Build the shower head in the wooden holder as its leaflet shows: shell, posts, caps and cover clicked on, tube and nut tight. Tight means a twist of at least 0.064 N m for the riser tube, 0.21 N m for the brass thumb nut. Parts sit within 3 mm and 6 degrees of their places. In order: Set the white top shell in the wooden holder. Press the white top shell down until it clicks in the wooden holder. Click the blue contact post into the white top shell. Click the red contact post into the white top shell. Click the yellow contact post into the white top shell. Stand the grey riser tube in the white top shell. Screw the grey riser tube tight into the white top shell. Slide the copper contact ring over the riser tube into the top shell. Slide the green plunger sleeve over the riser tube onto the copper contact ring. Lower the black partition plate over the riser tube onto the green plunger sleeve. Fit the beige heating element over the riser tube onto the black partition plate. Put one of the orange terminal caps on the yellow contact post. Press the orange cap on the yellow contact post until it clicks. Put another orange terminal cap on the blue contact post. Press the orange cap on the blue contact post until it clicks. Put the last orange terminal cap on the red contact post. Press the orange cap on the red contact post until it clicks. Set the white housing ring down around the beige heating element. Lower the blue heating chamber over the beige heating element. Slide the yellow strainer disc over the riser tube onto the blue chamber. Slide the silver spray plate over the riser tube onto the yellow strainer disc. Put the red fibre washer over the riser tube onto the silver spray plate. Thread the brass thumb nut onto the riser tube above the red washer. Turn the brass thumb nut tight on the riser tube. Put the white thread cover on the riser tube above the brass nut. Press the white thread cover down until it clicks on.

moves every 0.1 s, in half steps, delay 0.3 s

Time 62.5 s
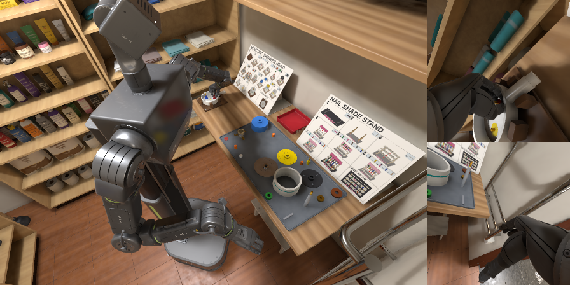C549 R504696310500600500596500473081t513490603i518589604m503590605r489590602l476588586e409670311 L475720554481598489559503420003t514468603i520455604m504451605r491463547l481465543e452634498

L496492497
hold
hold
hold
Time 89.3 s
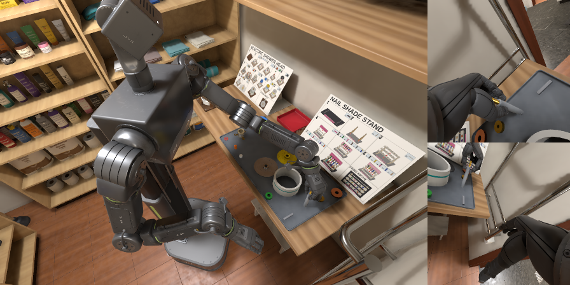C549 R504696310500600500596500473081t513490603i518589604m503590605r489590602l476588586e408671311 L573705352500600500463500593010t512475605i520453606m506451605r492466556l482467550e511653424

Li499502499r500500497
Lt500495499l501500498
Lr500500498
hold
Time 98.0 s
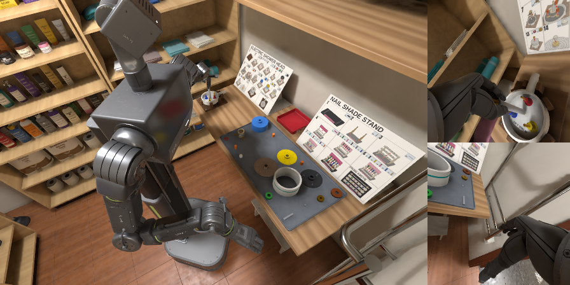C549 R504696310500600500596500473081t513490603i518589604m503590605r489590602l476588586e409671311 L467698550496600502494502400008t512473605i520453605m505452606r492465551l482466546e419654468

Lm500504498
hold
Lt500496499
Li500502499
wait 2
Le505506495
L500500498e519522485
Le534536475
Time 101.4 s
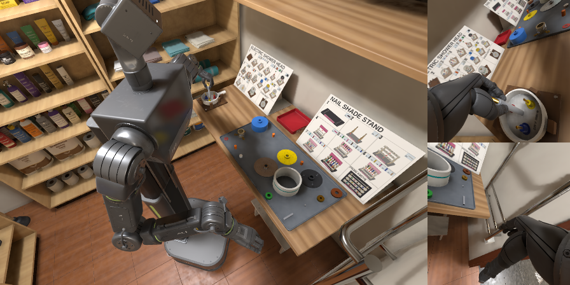C549 R504696310500600500596500473081t513490603i518589604m503590605r489590602l476588586e409670311 L467700550500600500402500519006t514472604i520454605m505453605r492464548l482465543e426638488

L500498498500504500500t501500500i500500499m499500500
L498498498t501500500i500499500m500499500
L498496498500504500500t500501500i500498500m500498500
L498494498500480500500t500502500i500498500m500497500
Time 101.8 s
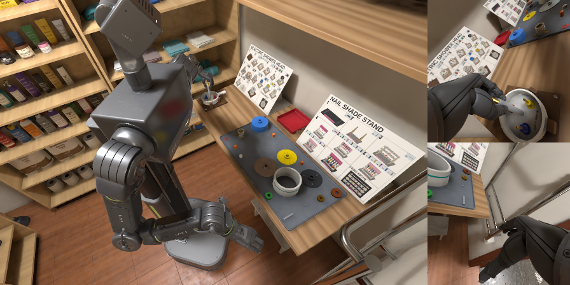C549 R504696310500600500596500473081t513490603i518589604m503590605r489590602l476588586e408670311 L467699550500600500402500519007t513473605i520453605m505453605r492464548l482465543e426638488

L498496498500438502500t500503500i500497500m500497500e444512459
L499496496500398500500e427532427
L499496496500376500500t500500499e429540414
L501494496502368498500t499499500i500497500m500498500r500500501l500500502
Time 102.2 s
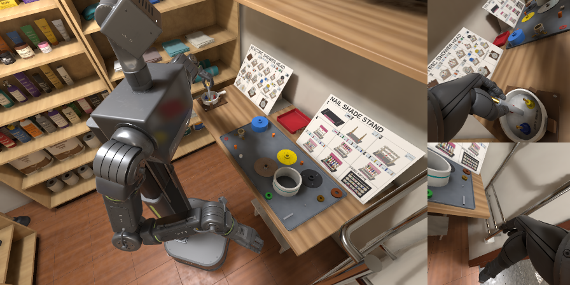C549 R504696311500600500596500473081t513490603i518589604m503590605r489590602l476588586e409670311 L467699550500600500402500519011t514474605i520451605m505450605r492464548l482465543e426638488

L502496498503366496500e466544424
L504496499505364497500m500499500r500500501l500500502
L504496499505364497500r500500501
L504494501504364499500r500500501
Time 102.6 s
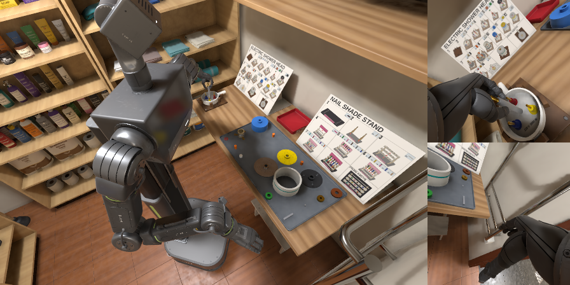C549 R503696310500600500596500473081t513490603i518589604m503590605r489590602l476588586e409671311 L466699550498600498415497448016t514475604i520448605m505447605r492464548l482465544e413644474

L502496500504364501500r500500501l500500501
L500496500504384501500t500494500i500504500m500505500r500503506l501502505
L500496500504424501500
L498496500504462503500t500494500i500505500m500505500
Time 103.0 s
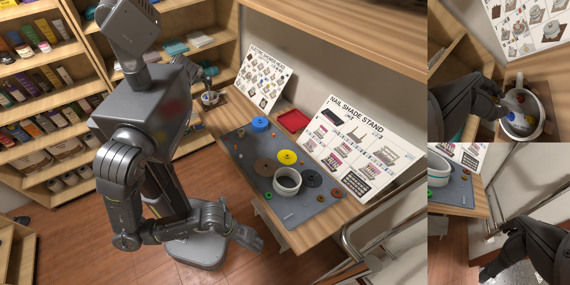C549 R504696310500600500596500473081t513490603i518589604m503590605r489590602l476588586e409671311 L467699550500600498475498403016t513475605i520446605m505447605r492464549l481465545e421656465

L498498500502484502500t500498500i500505500m500499500
L498498498502492502500t500499499i500505500m500499499
Lt500492497i499502499m500504498
L500500498500520500500t501485495i498505498m500508498r500499498l500500498e477486502
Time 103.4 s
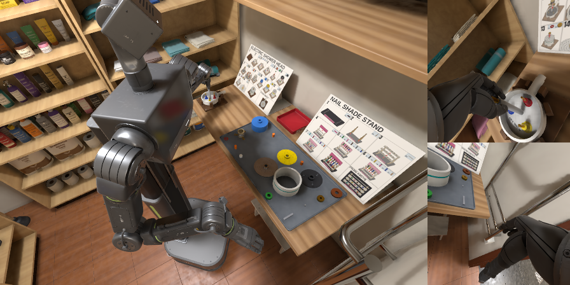C549 R504696310500600500596500473081t513490603i518589604m503590605r489590602l476588586e409671311 L467699550500600500517500401009t513471605i521450605m505449606r492467555l482467550e428661464

L500500498500564500500t501486496i498504498m500507498r500500497
L498498498500602500500t501485495i498506497m500507497l501500498
L498498498500624498500t502483494i498507497m499508496r500500498l501500498
L496498499498632498500t502481493i498508497m499509496r500500498e426416543
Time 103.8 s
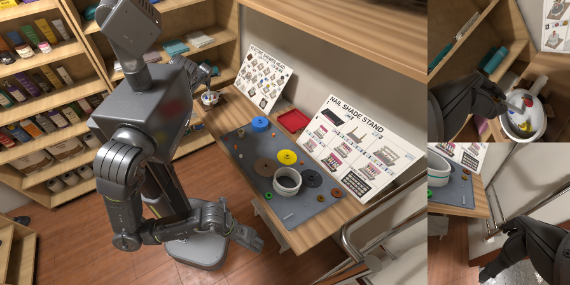C549 R504696310500600500596500473081t513490603i518589604m503590605r489590602l476588586e409671311 L467699550500600500517500401007t513470604i520451605m505450605r492466555l482467550e428661464

L498498500500634498500t502479491i499510496m499511495r500500498l500500498e460432548
L498498502500634498500t502478490i498511495m500512494r500500498l500500498
L500498502501634496500t502477490i498512495r500500498
L502498500501634496500i498511496r500500498l500500498
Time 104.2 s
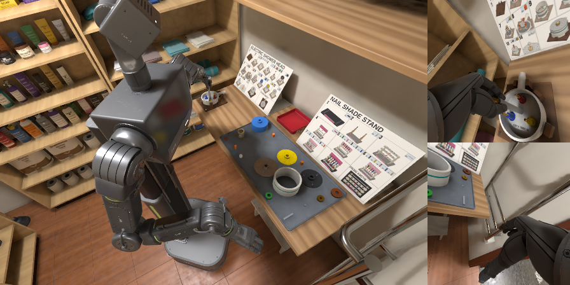C549 R503696310500600500596500473081t513490603i518589604m503590605r489590602l476588586e409671311 L467699549499600499446498416006t513469604i519451605m504450605r492466551l483467547e413647470

L502498500501636496500m500513494r500499498
L502496500501614496500t500488496i498505498m500507497r500499500
L504496499499574496500t499500500i499499500m500500501r500500501l500500501
L504496499498538498500t500501500i499498500m500499500
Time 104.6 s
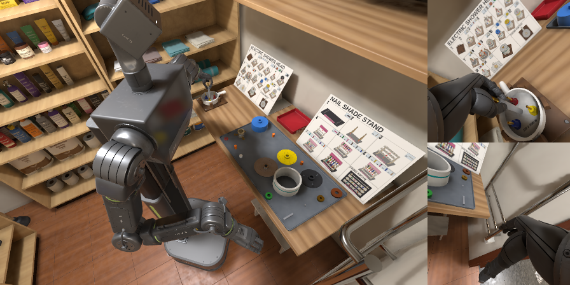C549 R504696310500600500596500473081t513490603i518589604m503590605r489590602l476588586e409671311 L466699550498600499405498469005t513468604i520452605m504450605r492467549l482467545e416641479

Lt500501500i500498500m500497500
L500498498500484500500t499501500i500498500m500497500
L500498498500438500500t499501499i500497500m500496500
L501500496500398500500t499502499i500498500m500498500e429536426
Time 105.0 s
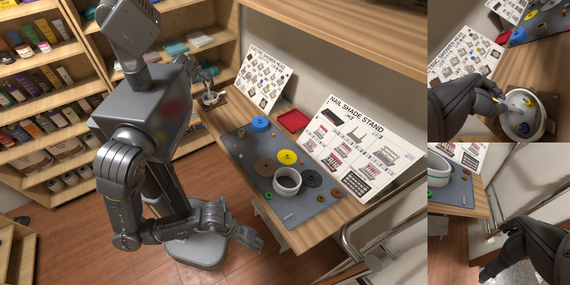C549 R504696310500600500596500473081t513490603i518589604m503590605r489590602l476588586e409671311 L466699550500600500402500519008t514471605i520451605m504450606r492466549l482467545e425637488

L501498496500376500500i500499500e429542412
L501496496502368498500
L503496496502366498500t500502500m501500500r500500502l500500501e466542424
L505496497505366497500i500499500l500500503
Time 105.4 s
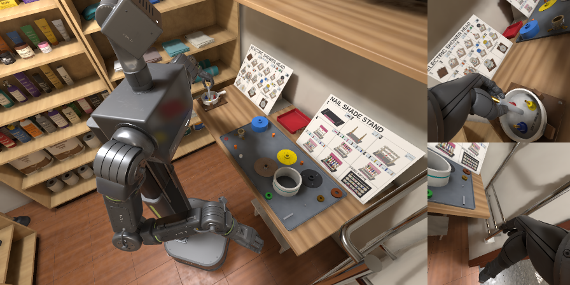C549 R504696310500600500596500473081t513490603i518589604m503590605r489590602l476588586e409671311 L466699550499600499401499484014t513473604i520448605m504446605r492466550l482467545e417642480

L504496499505366497500
L504496501504364499500r500500502
L502496502504362501500t499500500l500500501e584576469
L500496500504384501500t499496500i500504500m500505500r499500504l500500502
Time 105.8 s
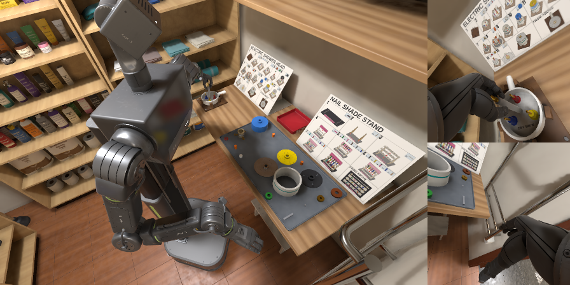C549 R504696310500600500596500473081t513490603i518589604m503590605r489590602l476588586e409671311 L466699549499600498440498420016t513475604i520447605m505446605r492466551l482467547e414650468

L500496500504424503500
L498498500502462502500t500496500i500504500m500505500
L498498500502484502500t500496500i500504500m500500499
Lt500501500i500505500m500500499
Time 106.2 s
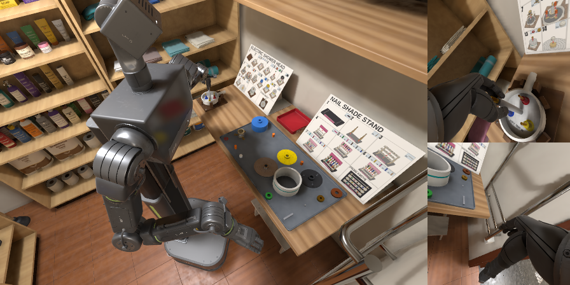C549 R504696310500600500596500473081t513490603i518589604m503590605r489590602l476588586e409671311 L467699550501600499501499400015t513475604i520447605m505447605r492467553l482467549e424659464

L498498498500496500500t500496499i500501500m500503499
L498498498500520500500t501488496i499505498m500507498r500500498l501500499
L498500498500562500500t502486495i498505497m500508497l501500498
L498500498500602500500t502485495i498507497m500508497r500500497
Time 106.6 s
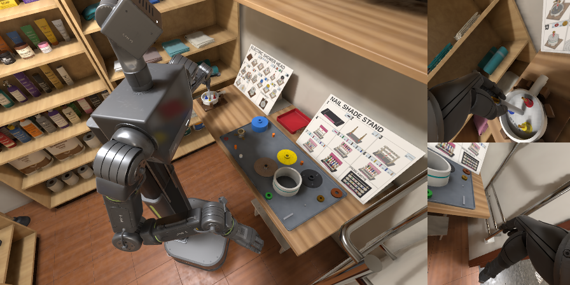C549 R504696310500600500596500473081t513490603i518589604m503590605r489590602l476588586e409671311 L467699550500600500519500402010t512473605i520452606m505449605r491466556l482467550e428661464

L498498498500624500500t502483494i498507497l501500498
L498498498500632498500t501481493i498509497m499509496r500500498l501500498e424414543
L498498498500634498500t501480491i498510496m499511494r500500498e458428548
L498498500500634498500t502479491i498511496m499512494r500500498l500500498
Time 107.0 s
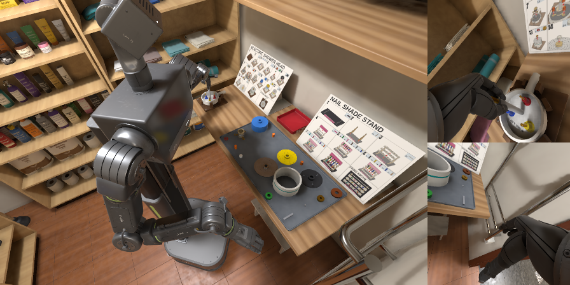C549 R504696310500600500596500473081t513490603i518589604m503590605r489590602l476588586e409671311 L467699550499600500491500400007t513470604i520452605m505451605r491467554l482467548e422657465

L500498500500634498500t501480491i498511495m500512494r500500498l500500498
L500498500501636496500r500500498
L500498500501636496500
L502496498499612496500r500499498l500499498
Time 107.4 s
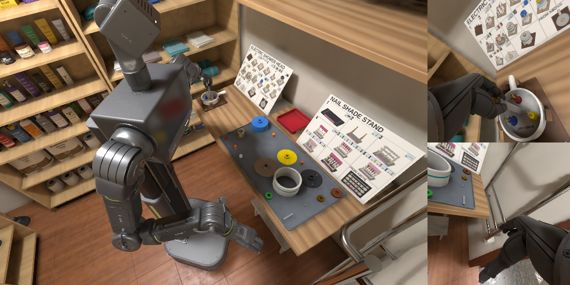C549 R503696310500600500596500473081t513490603i518589604m503590605r489590602l476588586e409671311 L466699550498600499424498435005t513469604i520452605m504451605r492467551l483467546e413645472

L502496498499572496500
hold
hold
L503496496
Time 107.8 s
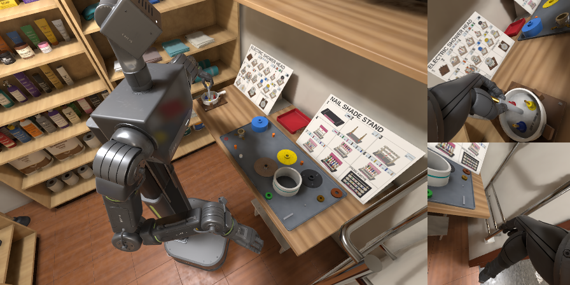C549 R504696310500600500596500473081t513490603i518589604m503590605r489590602l476588586e409671311 L466699550499600500400499505005t514469604i519452605m504451605r492467549l482467544e422639485

Lt499480491r500499499l500499500
Lt499484494i499508497m500508496
L503496496500502500500t500494498i500503499m500503499r499500500
Lt500501500i500499500m500499500r500501501l500501500
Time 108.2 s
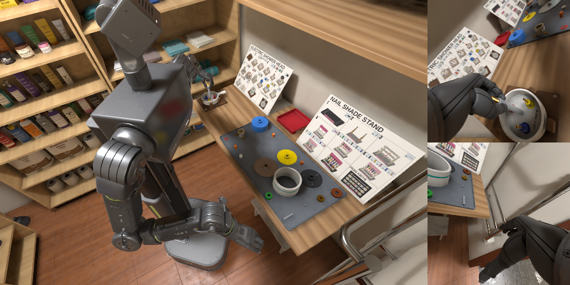C549 R504696310500600500596500473081t513490603i518589604m503590605r489590602l476588586e409671311 L466699550501600500402501519005t514470604i519452605m504452605r492466548l482466543e426637489

L500498498500504500500i499498500m500498500
L500498498500496500500t500501500i499498500m500497500
L500498498502460502500t500501500i500497500m500497500
L500498498502416502500t500502499
L499498496500386500500e426538417
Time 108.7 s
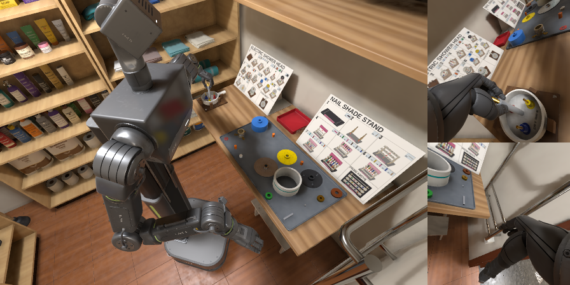C549 R504696310500600500596500473081t513490603i518589604m503590605r489590602l476588586e409671311 L467699550501600500402501520009t514472604i520451605m504451605r492466548l481466543e426637489

L499498496500370498500m500499500e437542413
L501496496503366496500t500501500r500500502l501501503
L502496498504366499500t499501501i500499500m501499500r500499504e479550428
L504496499505366497500
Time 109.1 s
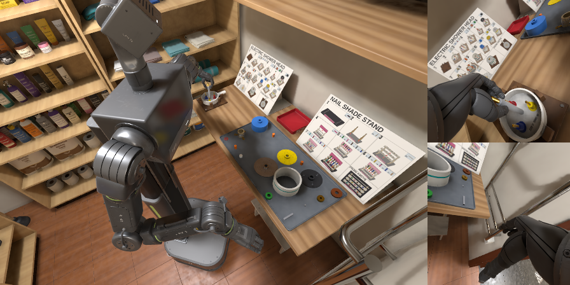C549 R504696310500600500596500473081t513490603i518589604m503590605r489590602l476588586e409671311 L466699550498600499403498475014t514474604i520448605m504448605r492466548l481466543e416642478

L504496501504364499500r500500502l500500501e541572448
L502496500504364499500r500500501l500500501
L502496502504370501500t500497500i500501500m500502500r500501504l500500504
L500496500504404501500t500495500i500503500m500505500
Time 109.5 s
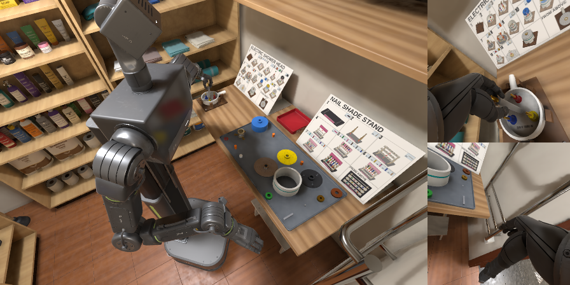C549 R504696310500600500596500473081t513490603i518589604m503590605r489590602l476588586e409671311 L466699549499600498448498414016t513475604i520447605m505447605r492466552l482467546e415651467

L500498500504444503500t500495500r500500502
L498498498502474502500t500495500i500504500m500505500
Lt499500500i500504501m500500499
Li500504500m500499499
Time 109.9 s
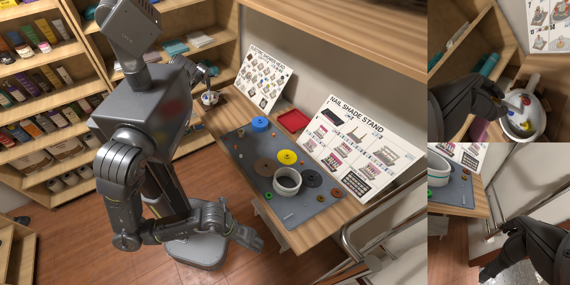C549 R504696310500600500596500473081t513490603i518589604m503590605r489590602l476588586e409671311 L467699550501600500512500401011t513472605i520448605m505449605r492467556l482467550e427660464

L500500498500504500500t500493498i500501499m500504498
L500500498500542500500t502483494i499505497m500509497r500500498l500500498
L500500498500584500500t502481493i498506497m499510497l501500498
L498498498500616500500i498507497r500500497
